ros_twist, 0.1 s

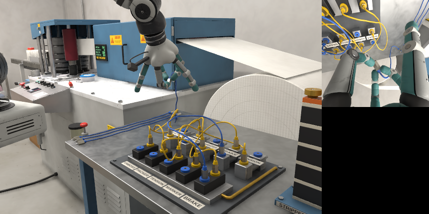R 453 -335 1040, 47 1 -88, 87 18 46, 21, tips 0 -17 132, 99 -32 140, 12 16 133, -11 14 133, -90 -29 145. Base. Camera -289 -756 1189, 82 50 -26, 51 -86 -3

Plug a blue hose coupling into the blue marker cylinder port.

twist: {linear: {x: 0.038, y: -0.147, z: -0.128}, angular: {x: 0.03, y: -0.26, z: 0.20}}
gripper: {position: 0.006}
thumb: {thumb_x: 0.000, thumb_y: 0.000, thumb_z: 0.000}
index: {index_x: 0.000, index_y: 0.000, index_z: 0.000}
middle: {middle_x: 0.000, middle_y: 0.000, middle_z: 0.000}
ring: {ring_x: 0.000, ring_y: 0.000, ring_z: 0.000}
little: {little_x: 0.000, little_y: 0.000, little_z: 0.000}
cmd_vel: {linear: {x: 0.000, y: 0.000}, angular: {z: 0.00}}
